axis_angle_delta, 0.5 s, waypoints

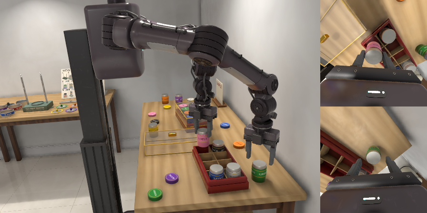R 545 -263 93, 0 1 -100, 74 -67 0, 72. L 368 -87 131, 0 0 -100, 74 -67 0, 51. Base. Camera 182 -1076 613, 1 94 -33, 100 -4 -7

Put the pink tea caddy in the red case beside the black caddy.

right position: 0.1 0.1 -2.7
left position: 0.1 0.0 -6.3; rotation: -0.48 -0.44 -0.76 0.2; gripper: 4.1
base: 0.0 0.0 0.0
